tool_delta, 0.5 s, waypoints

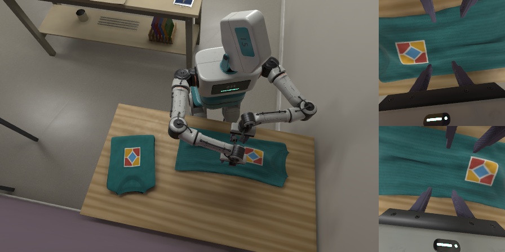R 224 1275 315, 1 100 8, 98 0 -18, 64. L 284 1276 445, -1 100 -7, -98 0 18, 63. Base. Camera 1384, 0 92 39, 100 0 0

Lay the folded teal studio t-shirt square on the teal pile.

R502519554500498500501 L501518553500499500503 B500500500
